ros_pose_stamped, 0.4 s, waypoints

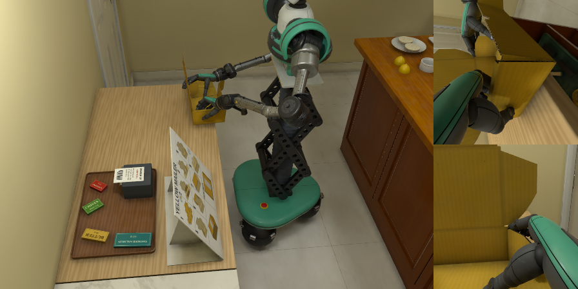R 452 -85 921, 54 60 -59, 83 -31 46, 96, tips 19 -13 123, 21 99 126, 4 106 126, -13 107 122, -28 105 102. L 421 132 927, 65 6 -76, -7 100 1, 4, tips 18 -42 121, 21 -60 124, 4 -61 123, -13 -61 122, -28 -62 109. Base. Camera 501 1681 2126, -7 -75 -66, -100 9 0
right_pose: {position: {x: 0.4520, y: -0.0854, z: 0.9209}, orientation: {x: -0.670, y: -0.587, z: -0.452, w: 0.053}}
right_gripper: {position: 0.0960}
right_thumb: {thumb_x: 0.0188, thumb_y: -0.0129, thumb_z: 0.1230}
right_index: {index_x: 0.0206, index_y: 0.0993, index_z: 0.1258}
right_middle: {middle_x: 0.0039, middle_y: 0.1061, middle_z: 0.1256}
right_ring: {ring_x: -0.0125, ring_y: 0.1070, ring_z: 0.1215}
right_little: {little_x: -0.0282, little_y: 0.1046, little_z: 0.1021}
left_pose: {position: {x: 0.4207, y: 0.1321, z: 0.9267}, orientation: {x: -0.029, y: 0.937, z: 0.019, w: 0.348}}
left_gripper: {position: 0.0036}
left_thumb: {thumb_x: 0.0179, thumb_y: -0.0421, thumb_z: 0.1215}
left_index: {index_x: 0.0208, index_y: -0.0604, index_z: 0.1242}
left_middle: {middle_x: 0.0040, middle_y: -0.0611, middle_z: 0.1235}
left_ring: {ring_x: -0.0128, ring_y: -0.0613, ring_z: 0.1215}
left_little: {little_x: -0.0278, little_y: -0.0615, little_z: 0.1091}
base: {forward: 0.0000, left: 0.0000, turn_left: 0.000}

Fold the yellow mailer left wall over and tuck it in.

right_pose: {position: {x: 0.4524, y: -0.0842, z: 0.9049}, orientation: {x: -0.664, y: -0.596, z: -0.450, w: 0.030}}
right_gripper: {position: 0.0958}
right_thumb: {thumb_x: -0.0086, thumb_y: -0.0154, thumb_z: 0.1168}
right_index: {index_x: 0.0226, index_y: 0.0935, index_z: 0.1267}
right_middle: {middle_x: 0.0039, middle_y: 0.1055, middle_z: 0.1255}
right_ring: {ring_x: -0.0126, ring_y: 0.1067, ring_z: 0.1216}
right_little: {little_x: -0.0282, little_y: 0.1043, little_z: 0.1022}
left_pose: {position: {x: 0.4228, y: 0.1291, z: 0.9222}, orientation: {x: -0.030, y: 0.932, z: 0.014, w: 0.360}}
left_gripper: {position: 0.0005}
left_thumb: {thumb_x: 0.0147, thumb_y: -0.0567, thumb_z: 0.1150}
left_index: {index_x: 0.0205, index_y: -0.0555, index_z: 0.1224}
left_middle: {middle_x: 0.0045, middle_y: -0.0581, middle_z: 0.1218}
left_ring: {ring_x: -0.0117, ring_y: -0.0593, ring_z: 0.1205}
left_little: {little_x: -0.0268, little_y: -0.0605, little_z: 0.1091}
